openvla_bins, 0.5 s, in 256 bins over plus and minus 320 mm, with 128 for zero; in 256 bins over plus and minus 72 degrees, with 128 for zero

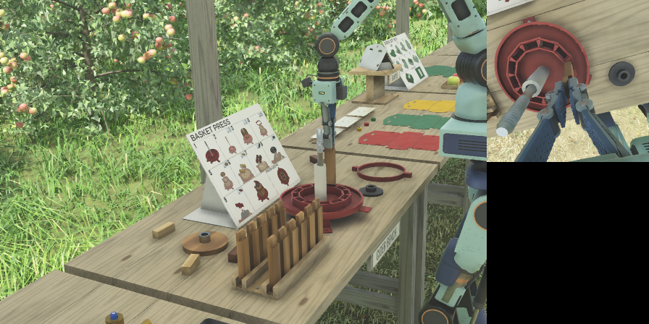R 252 -62 1776, 6 95 30, 51 -29 81, 7. Base. Camera 1509, -6 -95 -31

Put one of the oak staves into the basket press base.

129 137 131 127 128 128 0 128 128 128
